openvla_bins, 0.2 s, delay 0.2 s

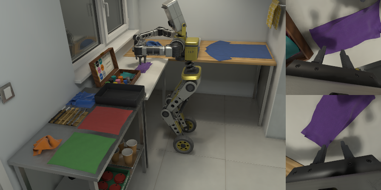R -42 -390 2562, 10 90 41, -81 32 -50, 46. L -4 -319 2426, 0 85 53, 79 -33 52, 46. Base. Camera 959, -5 -88 -48

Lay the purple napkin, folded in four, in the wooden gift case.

128 137 122 124 107 113 114 135 127 137 128 106 118 114 128 128 128
